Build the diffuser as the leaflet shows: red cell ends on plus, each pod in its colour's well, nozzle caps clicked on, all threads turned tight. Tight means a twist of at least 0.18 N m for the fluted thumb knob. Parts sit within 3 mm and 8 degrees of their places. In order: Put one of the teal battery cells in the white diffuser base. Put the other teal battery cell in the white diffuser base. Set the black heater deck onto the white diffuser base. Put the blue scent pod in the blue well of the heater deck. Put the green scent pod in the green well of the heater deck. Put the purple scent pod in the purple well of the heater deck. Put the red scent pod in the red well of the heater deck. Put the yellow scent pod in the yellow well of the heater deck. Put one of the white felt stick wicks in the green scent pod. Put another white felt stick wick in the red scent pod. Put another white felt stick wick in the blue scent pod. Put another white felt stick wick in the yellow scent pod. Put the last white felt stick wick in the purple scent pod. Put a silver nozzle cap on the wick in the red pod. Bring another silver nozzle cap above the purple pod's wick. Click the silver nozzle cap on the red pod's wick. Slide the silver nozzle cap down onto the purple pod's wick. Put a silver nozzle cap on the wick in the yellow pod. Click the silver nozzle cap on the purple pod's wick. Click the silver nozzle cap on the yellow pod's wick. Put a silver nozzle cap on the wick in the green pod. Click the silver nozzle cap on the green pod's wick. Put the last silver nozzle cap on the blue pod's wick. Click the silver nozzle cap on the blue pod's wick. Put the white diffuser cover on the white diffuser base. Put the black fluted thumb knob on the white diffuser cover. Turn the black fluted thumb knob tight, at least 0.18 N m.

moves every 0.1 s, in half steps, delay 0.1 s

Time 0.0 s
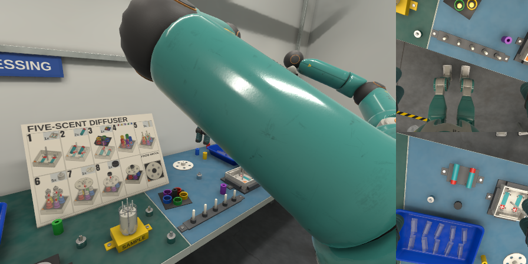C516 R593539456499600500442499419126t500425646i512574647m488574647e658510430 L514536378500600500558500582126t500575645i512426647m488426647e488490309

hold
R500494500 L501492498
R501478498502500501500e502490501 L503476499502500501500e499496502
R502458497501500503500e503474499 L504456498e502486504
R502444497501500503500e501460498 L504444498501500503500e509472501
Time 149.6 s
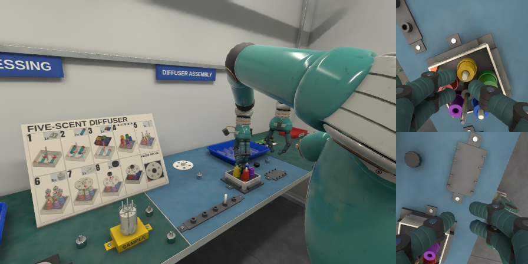C516 R584575443500600499582499443015t500483646i512516646m488516647e655495451 L544578430499599487477512597019t500519645i512483647m488483646e525488373

R416518430499520497500e399516511 L446480432501490498500
R415520429498520499500e397518503 L436498421501488498500
R416520430498520499500 L432506416503486499500
R418520431498522499500 L435512415503486499500
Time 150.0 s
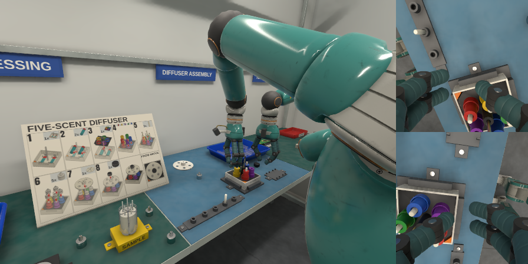C516 R565579427502600498572497431016t500483646i512516646m488516647e631499451 L531577413501599490469510595029t500524645i512478647m488478647e511476361

R419518429498522499500 L435516415501486498500
R417518428497520501500 L434518417500486500500
R416520430497520501500 L434518417502486501500e445486440
R418520431498520499500 L436520416503486499500e431504429
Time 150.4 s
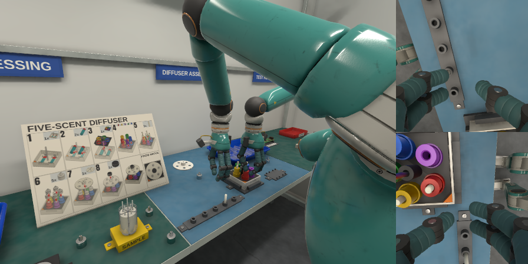C516 R547583411503600496560495420016t500483646i512516646m488516647e609505446 L516580395502600492459508591029t500524645i512478647m488478647e499471348

R417520428498520499500 L435524415501486498500e419524418
R418522431498520499500 L434524417500486500500e420534409
R429522440498516499500 L437524419502486501500e427540401
R443518451497510501500 L437526419502488501500e440540400
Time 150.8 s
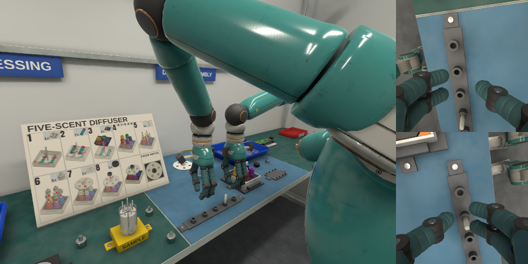C516 R529588396504600494548493413016t500483646i512516646m488516647e590510434 L502586376503600494449507586029t500524645i512478647m488478647e481478328

R467510473 L437526419502488501500e452538398
L439528420502486501500e465532401
L447528430502490501500e475532414
R502500501 L456524442502494501500e483526431
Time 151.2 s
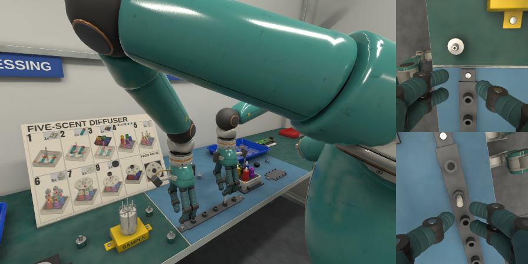C516 R525589392503600494546493412016t500483646i512516646m488516647e587512430 L489592359503600496442505581029t500524645i512478647m488478647e473485306

L475516468
hold
L500498500
hold
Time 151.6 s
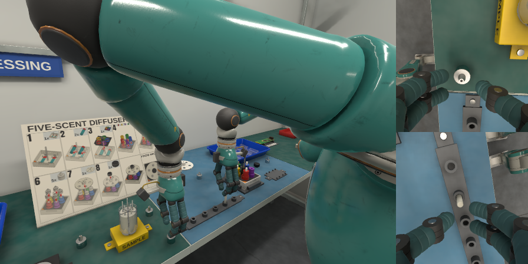C516 R525589393503600494547493412016t500483646i512516646m488516647e587512431 L485594355503600496441505580029t500524645i512478647m488478647e472487301

R500502500 L500500500
R500508500
R500518500t500504500i500496500m500496500
R500530500t500503499i500498499m500498499
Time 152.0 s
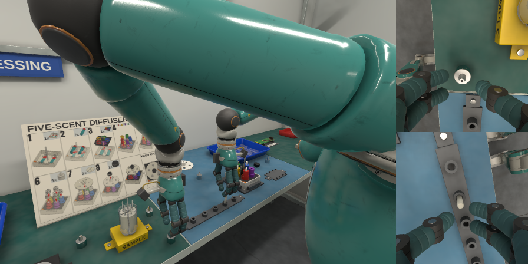C516 R525591392503600494547493412015t500483646i512515647m488515647e586513431 L485594355503600496441505580029t500524645i512478647m488478647e472487301

R500536500t500503500i500497500m500497500
R500524500t500502499m500498499
Rt500505498i500497499m500496499
Rt500501500i500499500m500499500
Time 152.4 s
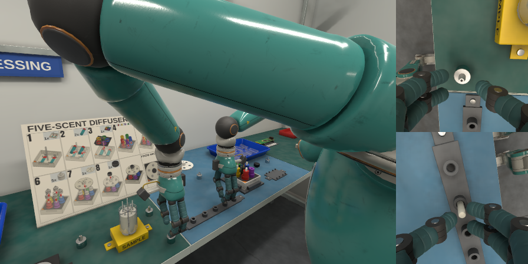C516 R525596393503600494547493412008t500487645i512512646m488512646e586516430 L485594355503600496441505580029t500524645i512478647m488478647e472487302

Rt500503499i500498499m500498499
Rt500502502i500497501m500497501
hold
Rt500503501i500497501m500497501
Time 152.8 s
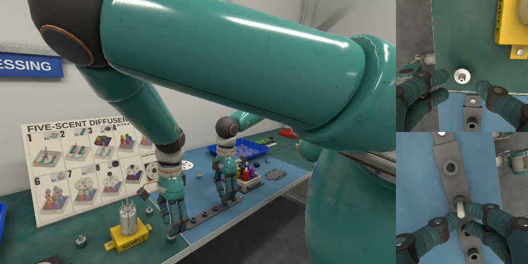C516 R525596392503600494547493412002t500490646i512510647m488509646e586516430 L485594355503600496441505580029t500524645i512478647m488478647e472487302

Rt500505500i500495500m500495500
Rt500502499i500498499m500499499
Rt500503498i500496498m500498499
Rt500503498
